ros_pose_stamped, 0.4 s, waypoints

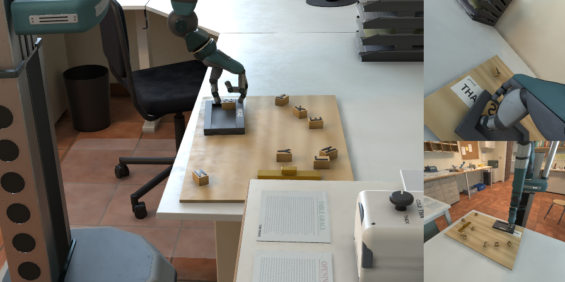R 457 -7 43, -3 -3 -100, 100 0 -3, 26, tips 15 18 125, 15 76 125, 6 43 74. Base. Camera 452 -1701 732, -2 90 -43, 100 1 -4
pose: {position: {x: 0.4568, y: -0.0066, z: 0.0434}, orientation: {x: 0.708, y: 0.706, z: -0.022, w: 0.002}}
gripper: {position: 0.0265}
thumb: {thumb_x: 0.0152, thumb_y: 0.0180, thumb_z: 0.1246}
index: {index_x: 0.0155, index_y: 0.0757, index_z: 0.1251}
middle: {middle_x: 0.0062, middle_y: 0.0433, middle_z: 0.0740}
base: {forward: 0.0000, left: 0.0000, turn_left: 0.000}

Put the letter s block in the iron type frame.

pose: {position: {x: 0.4634, y: -0.0086, z: 0.0614}, orientation: {x: 0.704, y: 0.709, z: -0.028, w: 0.002}}
gripper: {position: 0.0286}
thumb: {thumb_x: 0.0155, thumb_y: 0.0174, thumb_z: 0.1246}
index: {index_x: 0.0149, index_y: 0.0789, index_z: 0.1257}
middle: {middle_x: 0.0062, middle_y: 0.0434, middle_z: 0.0736}
base: {forward: 0.0002, left: 0.0000, turn_left: 0.000}
